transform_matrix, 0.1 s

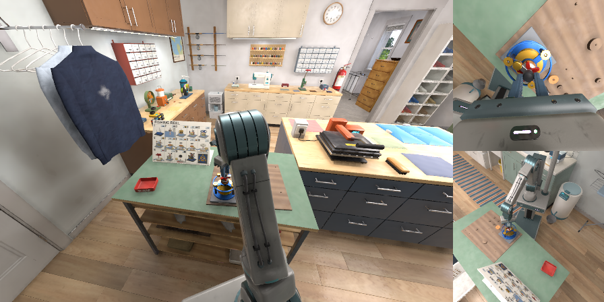R 567 -51 1002, 0 0 -100, 53 -85 0, 23. Base. Camera 23 123 1540, 78 -26 -57, -31 -95 0
matrix: 0.846 0.534 -0.002 0.567 0.534 -0.846 0.004 -0.051 0.000 -0.005 -1.000 1.002; gripper: 0.023
base: 0.000 0.000 0.000

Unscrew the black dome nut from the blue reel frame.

matrix: 0.457 0.889 0.004 0.567 0.889 -0.457 0.001 -0.050 0.003 0.003 -1.000 1.002; gripper: 0.000
